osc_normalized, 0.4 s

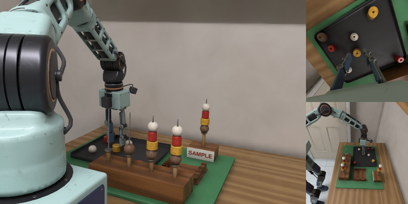R 644 200 886, 8 -1 -100, -20 -98 0, 44. Base. Camera -258 -327 1256, 90 39 -22, 40 -92 3

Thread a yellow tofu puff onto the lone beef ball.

[0.001, 0.000, -0.134, 0.000, 0.000, 0.000, 0.36, 0.000, 0.000, 0.000]
